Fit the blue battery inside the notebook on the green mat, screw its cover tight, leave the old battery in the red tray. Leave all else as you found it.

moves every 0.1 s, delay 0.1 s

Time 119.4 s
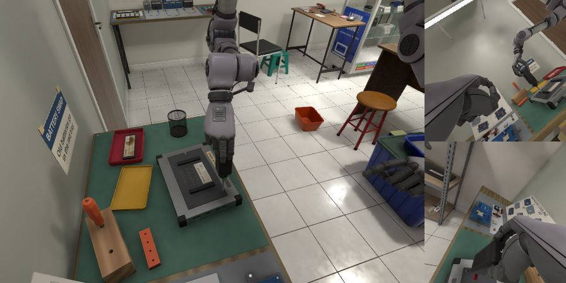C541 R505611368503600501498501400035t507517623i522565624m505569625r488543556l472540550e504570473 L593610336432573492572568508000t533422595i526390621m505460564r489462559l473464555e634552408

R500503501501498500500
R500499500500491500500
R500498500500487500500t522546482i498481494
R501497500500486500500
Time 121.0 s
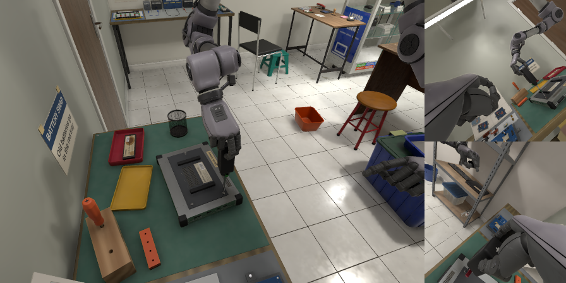C541 R505609369502600502546501411035t524518624i522569626m505566625r488543556l472540550e482565469 L594610336432573492573568508000t533422595i526390621m505460564r489462559l473464555e634552408

R498484501500502500500
R494486506500508500500t498543483i498476491
R491493512501515500500
R489498515501518500500
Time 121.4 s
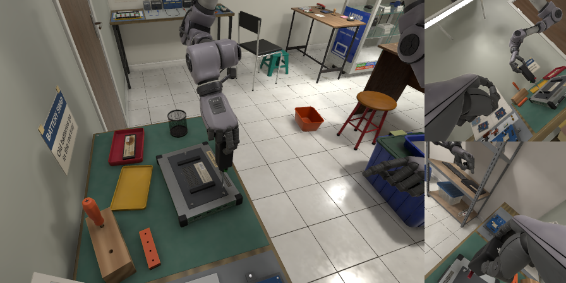C541 R503604371502600502535501406035t518518624i522569626m505568626r488543556l472540550e480563472 L593610336432573492572568508000t533422595i526390621m505460564r489462559l473464555e634552408

R488499515500520500500i498477492m500480491
R487499515500520500500
R487500515500520500500
R487499515500519501500
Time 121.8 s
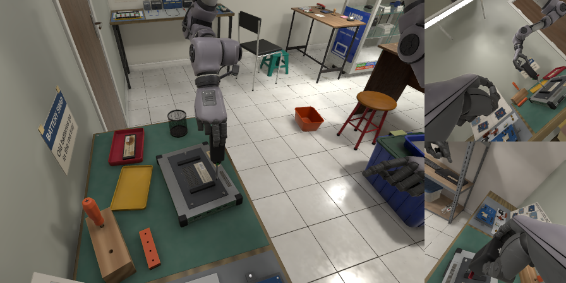C541 R497604378503600501506501400035t517518624i522568626m505568626r488543556l472540550e482561482 L594610336432573492573568508000t533422595i526390621m505460564r489462559l473464555e634552408

R488499515500519501500t502543484
R488499516500520500500
R488499516500520500500
R487499515501520500500
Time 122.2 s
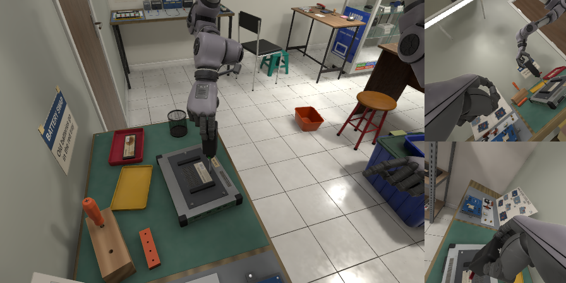C541 R492604385503600500477501403036t515518624i522568626m505569626r488543556l472540550e486559489 L593610336432573492572568508000t533422595i526390621m505460564r489462559l473464555e634552408

R487500515501520500500
R487500515500519500500
R488499516500520501500
R488499515500520501500
